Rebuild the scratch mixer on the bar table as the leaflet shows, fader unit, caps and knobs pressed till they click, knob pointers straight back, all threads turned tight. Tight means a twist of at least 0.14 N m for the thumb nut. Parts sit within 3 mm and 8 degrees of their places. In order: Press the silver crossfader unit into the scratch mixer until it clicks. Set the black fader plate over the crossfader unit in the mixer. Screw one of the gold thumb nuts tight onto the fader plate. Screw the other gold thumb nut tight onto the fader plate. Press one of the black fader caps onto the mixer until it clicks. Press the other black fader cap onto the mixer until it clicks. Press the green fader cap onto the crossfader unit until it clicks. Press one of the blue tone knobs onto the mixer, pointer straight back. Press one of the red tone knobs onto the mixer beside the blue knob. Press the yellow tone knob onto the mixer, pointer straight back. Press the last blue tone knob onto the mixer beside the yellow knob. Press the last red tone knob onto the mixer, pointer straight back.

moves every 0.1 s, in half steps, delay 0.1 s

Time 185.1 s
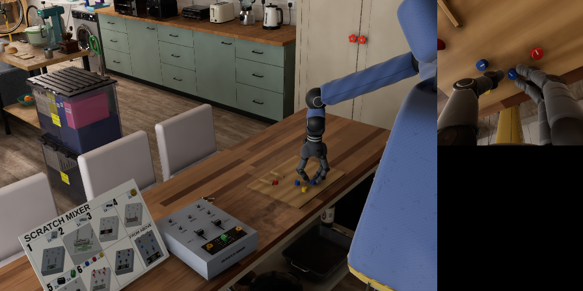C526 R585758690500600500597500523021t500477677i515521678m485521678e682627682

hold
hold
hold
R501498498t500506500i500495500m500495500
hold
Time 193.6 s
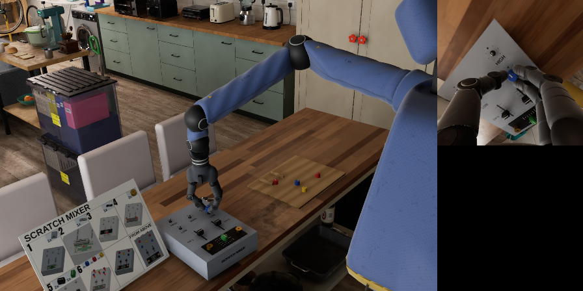C526 R474739618506600501599494487008t500485676i515514677m485516677e561607653

hold
R503498497
R505498497
R504498499
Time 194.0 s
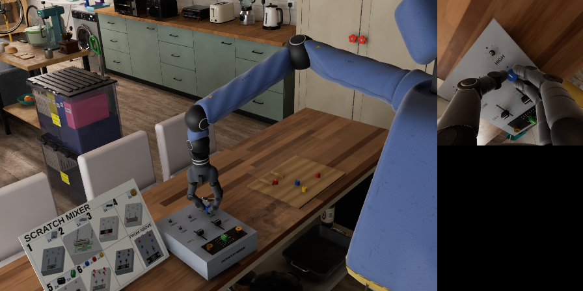C526 R475739618506600501599494487008t500485676i515514677m485516677e561607654

R502498501
R500498500
R499498502
hold
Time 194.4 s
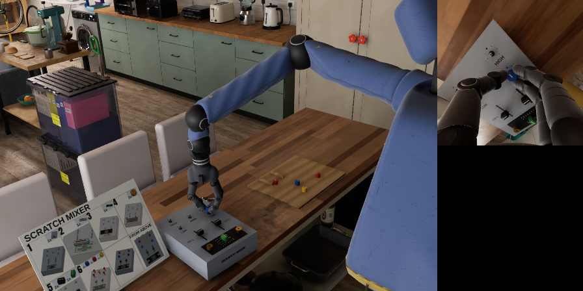C526 R475739619506600501599494487008t500485676i515514677m485516677e562607654

R498498499
R496498499
R494498498
R497498497t500510496i500494498m500489496
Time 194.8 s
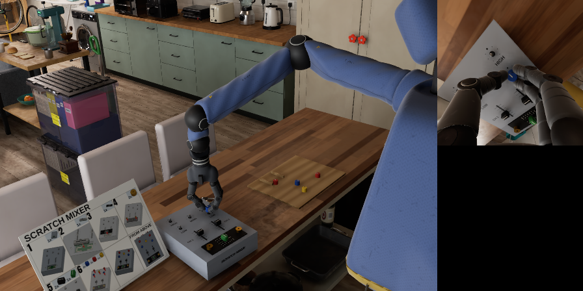C526 R475739619506600500599494487008t500485676i515514677m485516677e561607654

R499498496
R501498496
R501502498
R501504498
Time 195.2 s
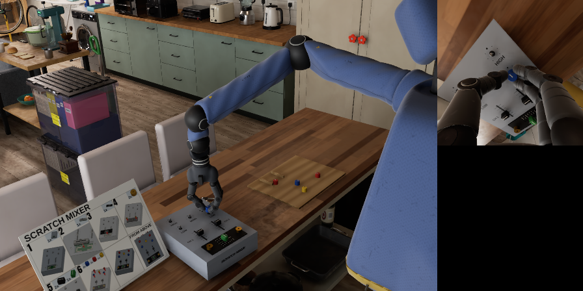C526 R475740619506600501599494487008t500485676i515515677m485516677e561608654

R501504498
R499502498
hold
hold
